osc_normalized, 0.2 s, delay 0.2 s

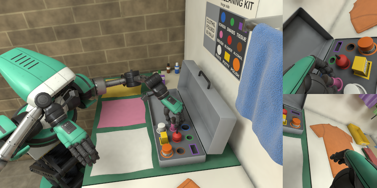R 488 -92 174, 0 0 -100, 100 0 0, 96, tips 15 -12 123, 21 106 124, 4 106 125, -13 107 122, -28 104 102. L 650 282 76, 1 0 -100, -100 1 -1, 17, tips 15 -28 124, 24 -60 125, 6 -62 125, -10 -43 57, -21 -42 52. Base. Camera 967 -340 707, -52 66 -55, 82 56 -10

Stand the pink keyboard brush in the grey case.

[0.000, 0.000, 0.000, 0.000, 0.000, 0.000, -1.00, 0.000, 0.000, 0.000, 0.000, 0.000, 0.000, 0.000, 0.000, 0.000, 0.000, 0.000, 0.000, 0.000, 0.000, 0.000, 0.001, -0.001, -0.030, 0.000, 0.000, 0.000, 0.95, 0.000, 0.000, 0.000, 0.000, 0.000, 0.000, 0.000, 0.000, 0.000, 0.000, 0.000, 0.000, 0.000, 0.000, 0.000, 0.000, 0.000, 0.000]
